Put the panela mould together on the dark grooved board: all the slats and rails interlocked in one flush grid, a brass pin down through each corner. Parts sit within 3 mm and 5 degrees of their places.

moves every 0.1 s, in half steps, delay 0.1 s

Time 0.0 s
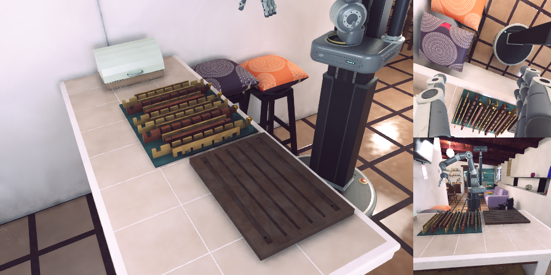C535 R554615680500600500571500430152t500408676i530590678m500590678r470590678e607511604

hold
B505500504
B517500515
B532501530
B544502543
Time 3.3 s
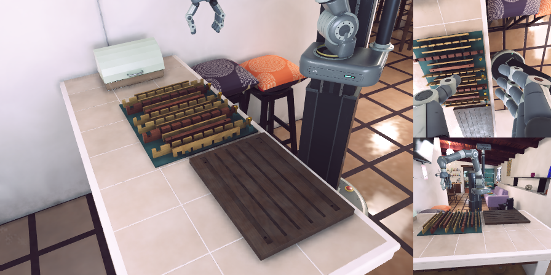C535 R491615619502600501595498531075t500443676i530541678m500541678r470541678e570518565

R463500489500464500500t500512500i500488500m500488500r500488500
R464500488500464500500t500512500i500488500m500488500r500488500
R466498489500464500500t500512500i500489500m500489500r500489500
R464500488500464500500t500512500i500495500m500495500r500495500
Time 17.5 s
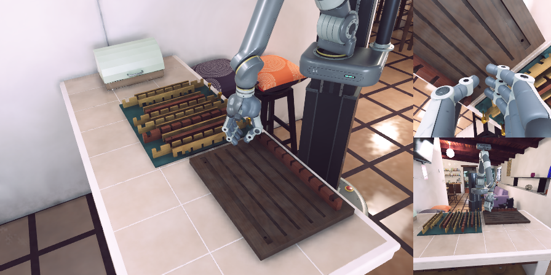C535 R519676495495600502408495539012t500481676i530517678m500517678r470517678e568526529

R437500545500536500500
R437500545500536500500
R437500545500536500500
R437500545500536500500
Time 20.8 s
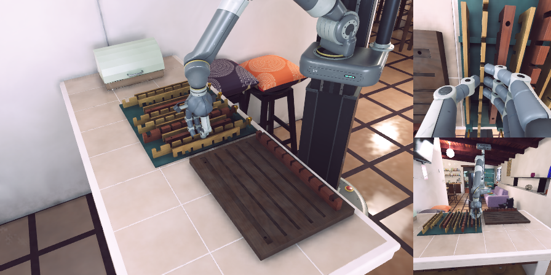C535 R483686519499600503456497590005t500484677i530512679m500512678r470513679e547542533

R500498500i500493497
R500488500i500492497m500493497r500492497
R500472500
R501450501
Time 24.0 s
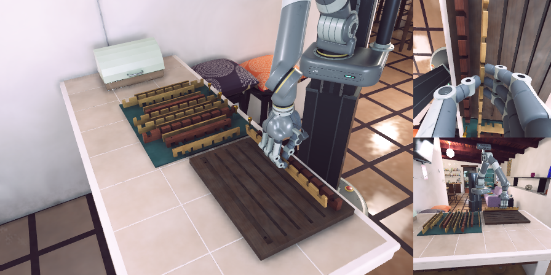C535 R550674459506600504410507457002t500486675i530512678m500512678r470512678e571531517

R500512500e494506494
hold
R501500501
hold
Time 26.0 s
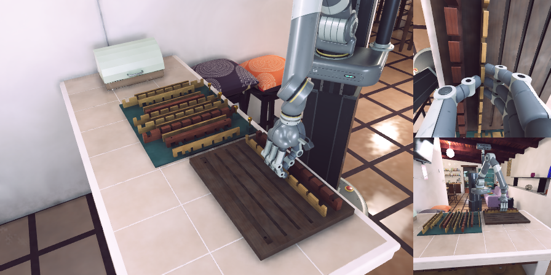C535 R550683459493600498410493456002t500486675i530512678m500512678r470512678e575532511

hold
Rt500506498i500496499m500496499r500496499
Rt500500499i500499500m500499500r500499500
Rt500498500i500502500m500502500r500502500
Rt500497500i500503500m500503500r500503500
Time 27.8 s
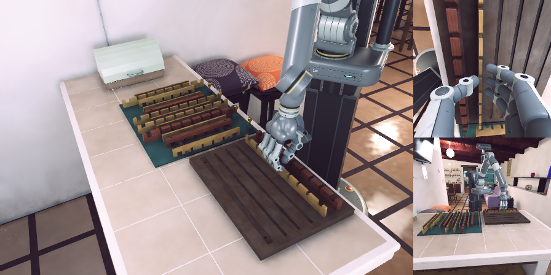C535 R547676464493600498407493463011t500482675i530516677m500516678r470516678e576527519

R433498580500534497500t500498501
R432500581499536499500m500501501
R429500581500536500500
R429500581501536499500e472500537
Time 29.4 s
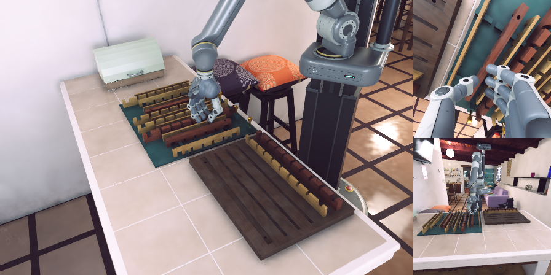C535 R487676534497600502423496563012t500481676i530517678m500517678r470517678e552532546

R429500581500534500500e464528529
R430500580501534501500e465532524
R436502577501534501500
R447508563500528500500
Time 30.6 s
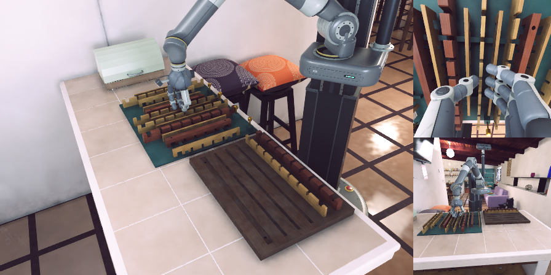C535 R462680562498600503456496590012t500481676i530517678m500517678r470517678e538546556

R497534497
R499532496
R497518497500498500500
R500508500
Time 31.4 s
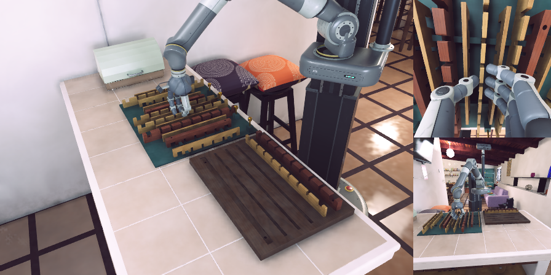C535 R462686562498600503455496589011t500481676i530517678m500516678r470517678e535550555

Rt500505500m500494500r500496500
Rt500506500i500494500m500494500r500494500
Rt500501499i500494499m500499499r500494499
Ri500498499m500500499r500494500
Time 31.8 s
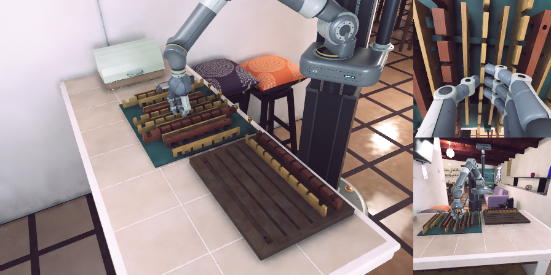C535 R462686562498600503455496589004t500484677i530513679m500512679r470513679e535550555

Rt500507497i500497498m500496498r500498499
Rt500514495i500495498m500493498r500497498
R501498499t500518492i500493497m500491497r500495496
R500488500t500517493i500492497m500491497r500493497
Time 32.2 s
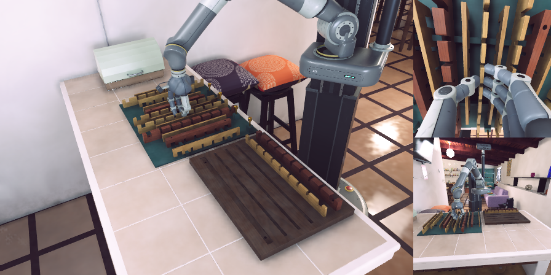C535 R462686562498600503455496589003t500485676i530512678m500512678r470512678e535550555

R500472500
R500448500t500515493r500493497
R503432497
R511428486500494500500
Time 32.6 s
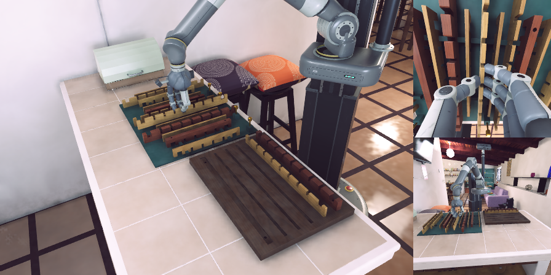C535 R462678561498600503455496589002t500486676i530512678m500512678r470512678e538546555

R524438470499488499500
R540458444499478499500
R554478424500468497500
R563492413500464497500e534470483
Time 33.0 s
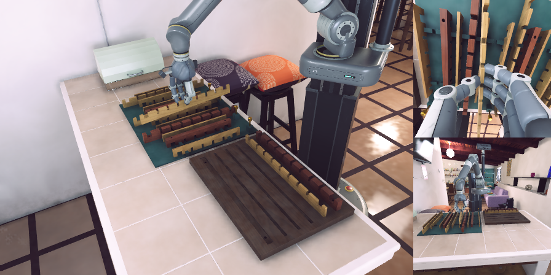C535 R469667552498600502444497583002t500486676i530512678m500512678r470512678e546537553

R563498410497462497500
R563498413497464497500
R564500412499464496500
R564500412499464496500
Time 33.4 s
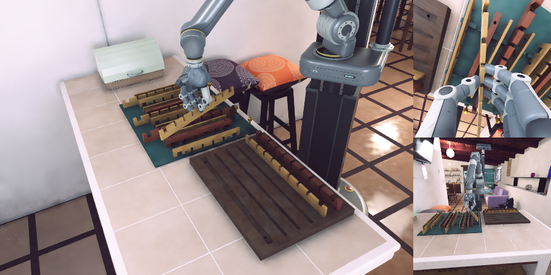C535 R483666533499600501423499564002t500486676i530512678m500512678r470512678e554530549

R563500410499462496500
R563498413500462497500t500515494m500490496
R564500412500464497500
R563500410497464497500
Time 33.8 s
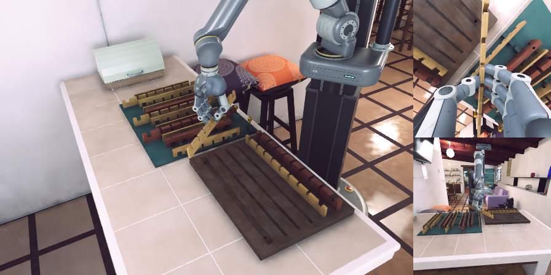C535 R497666514501600501408500540002t500486676i530512678m500512678r470512678e559528543

R563500413499464496500
R563498413499464496500
R564500412499464496500e510502476
R563500413500464497500e508504474
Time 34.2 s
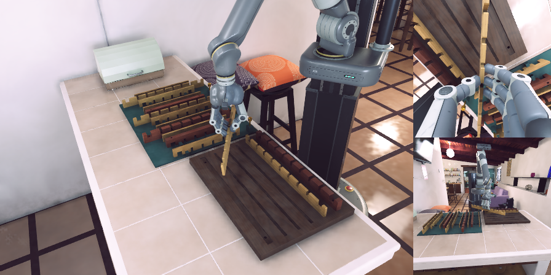C535 R511666494503600500401503513002t500486676i530512678m500512678r470512678e563527537

R563500413500464497500
R564500412500462497500
R564500412500462497500
R561500412500464497500
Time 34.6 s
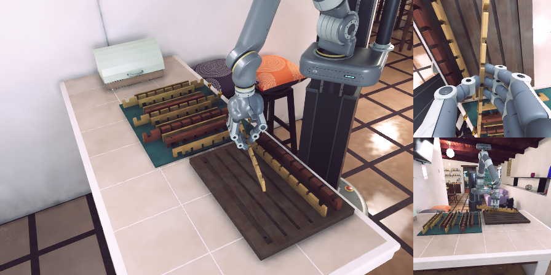C535 R527666472505600502402505481002t500486676i530512678m500512678r470512678e566529527

R561508414500464497500
R553524426500470497500
R543540441500476497500
R524550467499486499500
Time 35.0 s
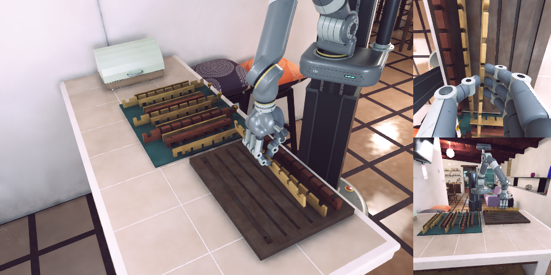C535 R538670457506600504409507460002t500486676i530512678m500512678r470512678e567532519

R508548489
R500530497
R499512501
R499502501
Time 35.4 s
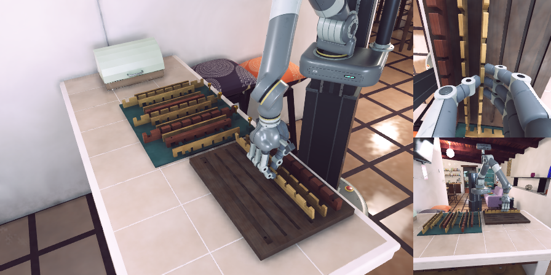C535 R540679454506600504410507457002t500486676i530512678m500512678r470512678e564538513

hold
hold
R499510499500498503500
R497518500
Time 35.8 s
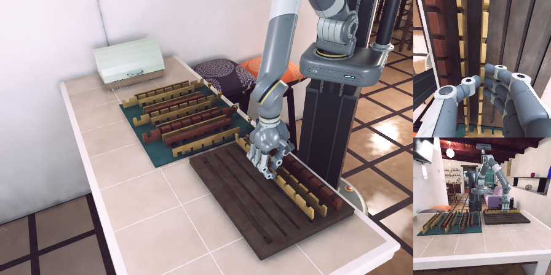C535 R539679454506600504410507456002t500486676i530512678m500512678r470512678e564538513

R499518499m500489495
R499512499
R497506500e490506502
R496506499499500501500
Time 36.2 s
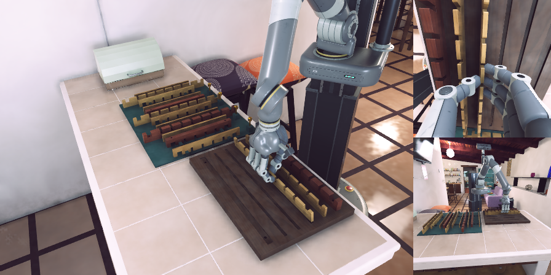C535 R539682454505600504411506456002t500486676i530512678m500511678r470512678e564540512

R499506499496500507500
R506506500493500513500
R511506500492500517500
R513508498493500516500
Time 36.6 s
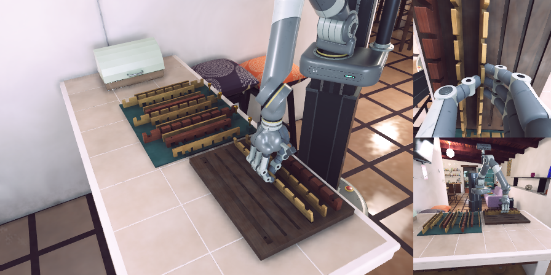C535 R539682454499600500410499456002t500486676i530512678m500512678r470512678e565539512

R510510498494500509500
R504510501
hold
hold
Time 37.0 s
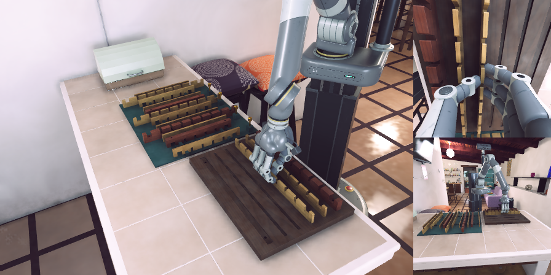C535 R540683454493600496411492456002t500486676i530512678m500512678r470512678e569536511

hold
Rt500507497i500496499m500494498r500496499
Rt500501500i500499500m500499500r500499500
Rt500498500i500502500m500501500r500502500
Rt500497500i500503500m500503500r500503500
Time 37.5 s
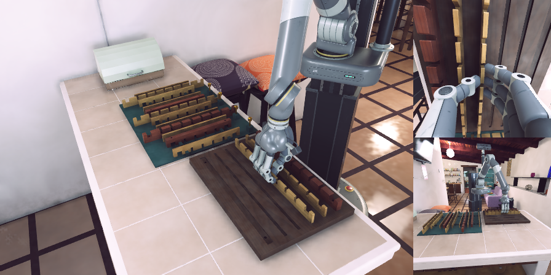C535 R540683454493600496411492456004t500485676i530512679m500512678r470513678e570536511

Rt500496500i500504500m500504500r500504500
Rt500495500i500506500m500506500r500506500
Rr500504500
Rm500503500
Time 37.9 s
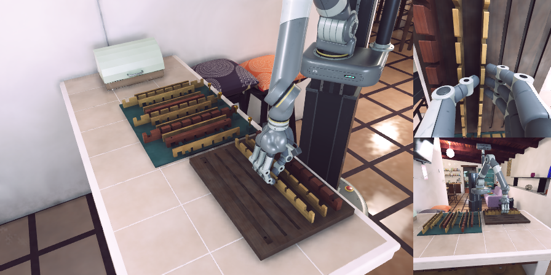C535 R540684454493600497411492456013t500481676i530517679m500517678r470517678e569536511

hold
hold
R500494500
R500482500
R497470506500502500500t500502500i500498500m500498500r500498500
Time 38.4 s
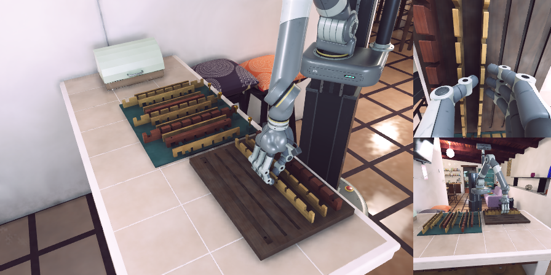C535 R540684454493600497411492456016t500479676i530520679m500519678r470519678e570536511

R490464516500504500500
R478470534500512500500
R460482558500522500500
R446492578501528499500
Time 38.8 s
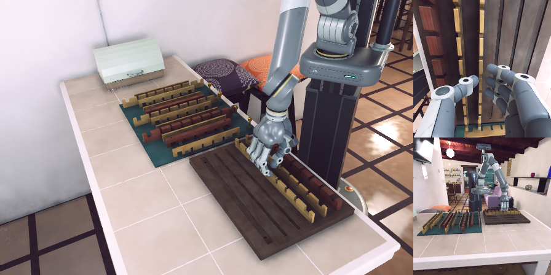C535 R538677457493600497409492460013t500481676i530518679m500517678r470517678e571532516

R440498587500532497500
R437500590501534499500
R436500591501532499500
R437500590500532500500
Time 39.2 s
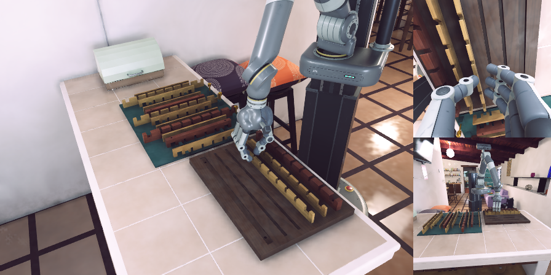C535 R525676476493600499402493483012t500481676i530518679m500517678r470517678e568529524

R437500593500534500500
R439500591501534499500e474500541
R437500590501532499500
R437500590500532500500
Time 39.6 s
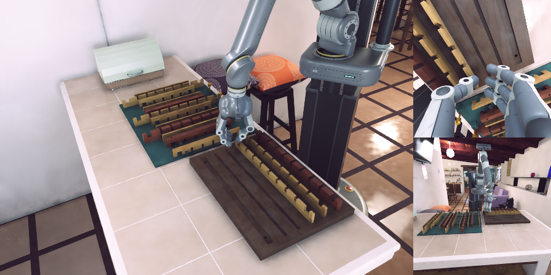C535 R510676498494600500401494511012t500481676i530518679m500517678r470517678e561528535

R437500590500534500500
R437500590500534500500
R437500590500532500500
R437500590500532500500
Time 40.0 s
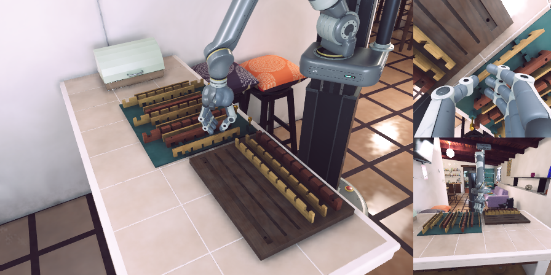C535 R498676516495600501406495533012t500481676i530518679m500517678r470517678e557530541

R439500588501532499500
R437500590501534499500
R437500590500534500500
R437500590500532500500e469522540
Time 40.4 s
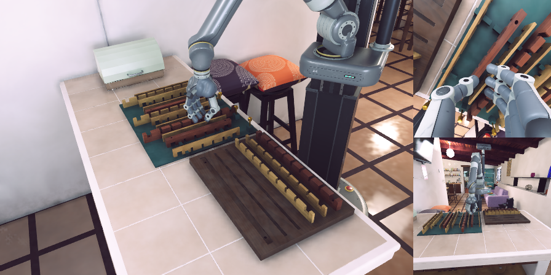C535 R484676536497600503417496556012t500481676i530518679m500517678r470517678e551533548

R437498590500532500500
R436500591500534500500
R437500590500532500500
R440500587500532500500
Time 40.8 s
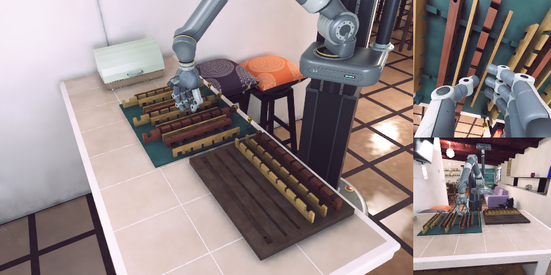C535 R470676556498600503434496575012t500481676i530518679m500517678r470517678e543539556

R442502586500532503500
R451510570500526503500
R468520547500516500500
R485520524500508500500
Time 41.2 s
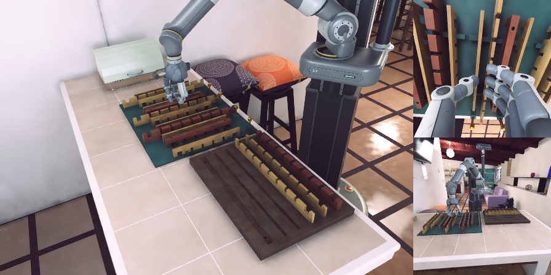C535 R457677574499600503453497588012t500481676i530518679m500517678r470517678e536548562

R494512509
R499504501
hold
hold
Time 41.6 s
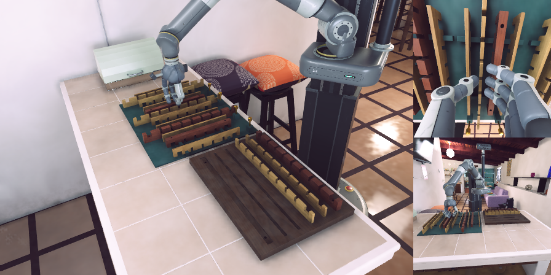C535 R455680577499600503456497590012t500481676i530518679m500517678r470517678e534551564

hold
R500518497
R499534496501500501500
R499532496
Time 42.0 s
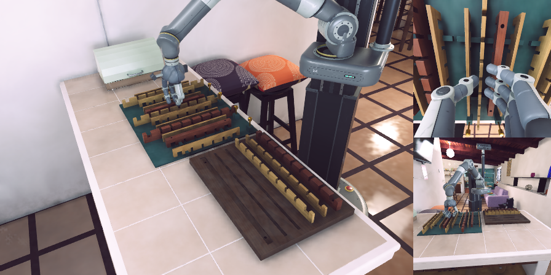C535 R455681577499600503456497590012t500481676i530518679m500517678r470517678e533552564

R499518499
R501508501
hold
hold
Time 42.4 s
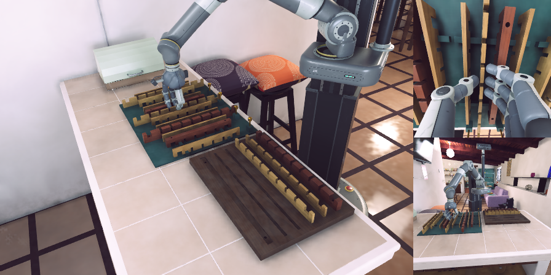C535 R455686576498600504456496590012t500481676i530517678m500517678r470517678e532554563

Rt500505500i500495500m500496500r500496500
Rt500506500i500494500m500495500r500495500
Rm500495500r500495500
Ri500494500m500495500r500495500
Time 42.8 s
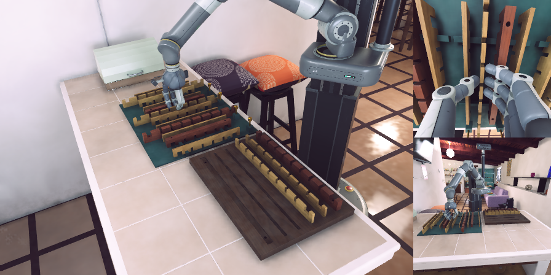C535 R455686577498600504456496590007t500484676i530514679m500514678r470514678e532555563

Rt500504498i500498499m500498499r500499499
Rt500509496i500495498m500496498r500497498
Rt500515493i500493496m500494497r500494497
Rt500516493i500492496m500493497r500493497
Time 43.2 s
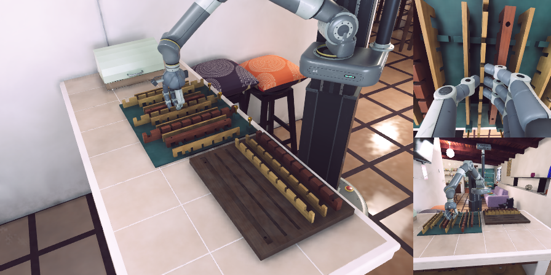C535 R455686577498600504456496590004t500485677i530512679m500512678r470513678e532555563

R500496500r500492497
R500486500m500493497
R500472500
R501450499
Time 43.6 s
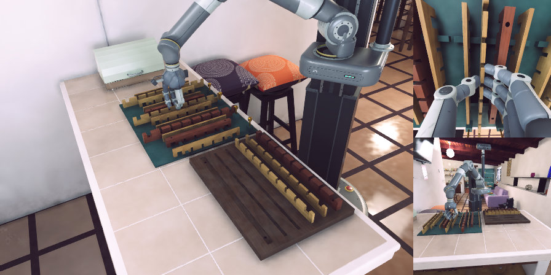C535 R455685577498600504456496590002t500486676i530512678m500512678r470512678e532554563

R503430497
R510426484500494500500e531456500
R522438463499486499500
R536460437499478499500
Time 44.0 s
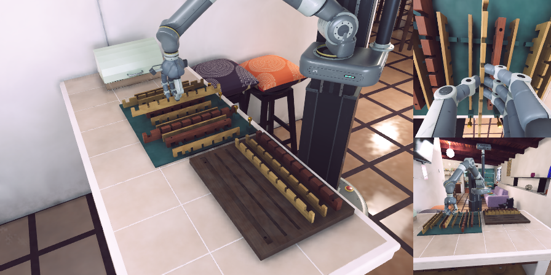C535 R456672575498600504454496589002t500486676i530512678m500512678r470512678e537546563

R547480415497472497500
R555492406499468496500
R555498406500466497500
R555500406499466499500
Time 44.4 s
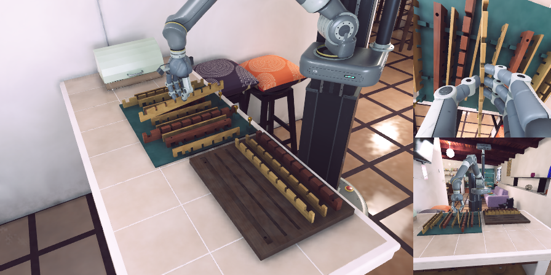C535 R465666558498600502437498578002t500486676i530512678m500512678r470512678e545537558

R555500403497466497500
R557498405499466496500
R555498406499466496500
R555500406499466496500e518488479
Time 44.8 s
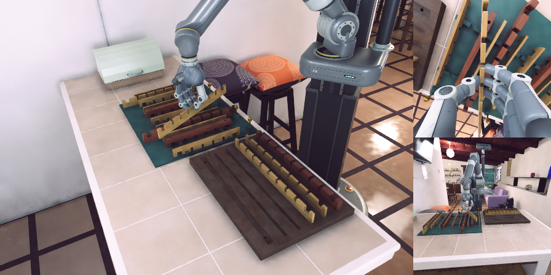C535 R478666537499600501419499559002t500486676i530512678m500512678r470512678e551532551

R554500405497468497500e517490477
R554500405499468499500e517492472
R555500403500466497500
R557498405499466496500
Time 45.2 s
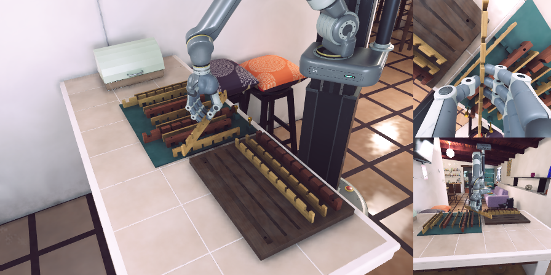C535 R490666516501600500407501536002t500486676i530512678m500512678r470512678e556530545

R557498405499466496500
R554500405500468497500
R555500403500468497500
R555500406500466497500
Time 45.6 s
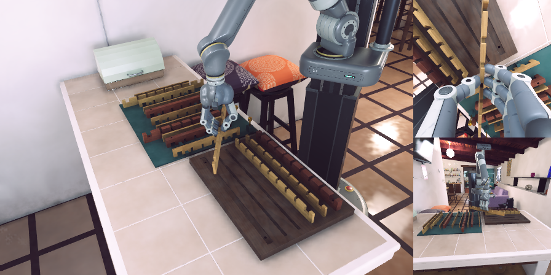C535 R502666495503600501401503511002t500486676i530512678m500512678r470512678e559530537

R555500406500466497500
R554500405500466497500
R555500403500466497500e502518463
R554500405500468497500
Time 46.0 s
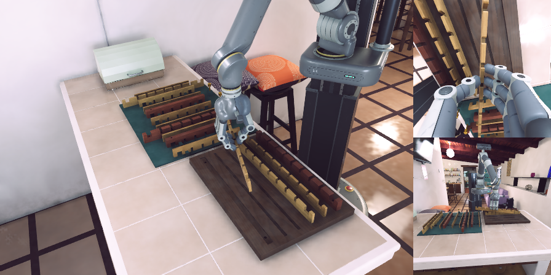C535 R515666474505600502401505485002t500486676i530512678m500512678r470512678e561532528

R554506407500468497500
R549522419500472497500
R537540436499478499500
R521550464499486499500
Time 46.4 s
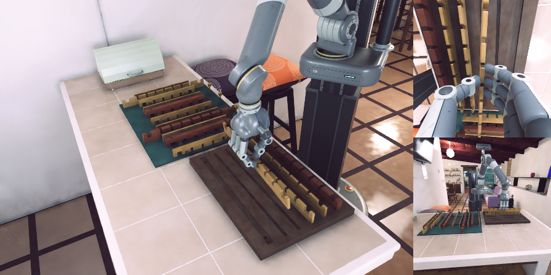C535 R526669454506600504408508462002t500486676i530512678m500512678r470512678e561538518

R508550486500494500500
R503534497
R500512500
hold
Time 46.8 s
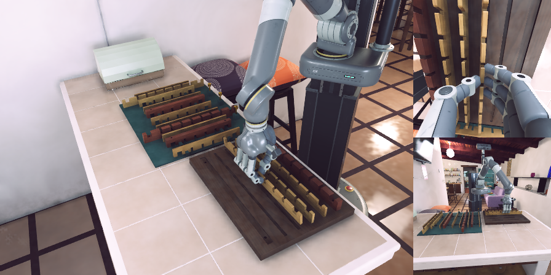C535 R529679449506600505411508456002t500486676i530512678m500512678r470512678e559544511

R499500501
hold
hold
R500498500
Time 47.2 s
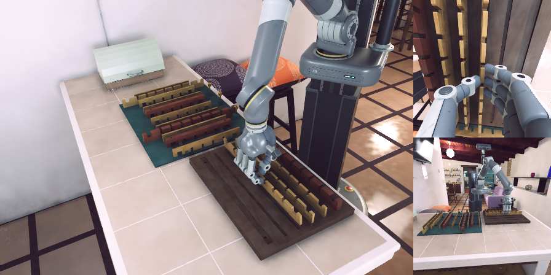C535 R529679449506600505410508456002t500486676i530512678m500512678r470512678e559544511

hold
R500500500
R499508499
R497518500501502501500
R497518500
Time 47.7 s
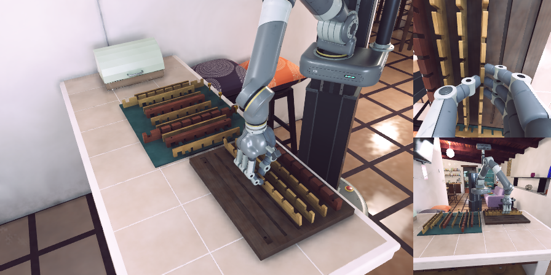C535 R529681449506600505410507457002t500486676i530512678m500512678r470512678e559546511

R499512499
R497506500
R496504499
R501504499497500509500
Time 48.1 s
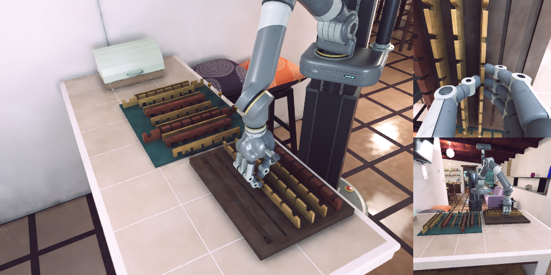C535 R528682449506600505410507457002t500486676i530512678m500512678r470512678e558547510

R506504500495500514500
R511502500492500517500
R510502498490500516500
R508506497
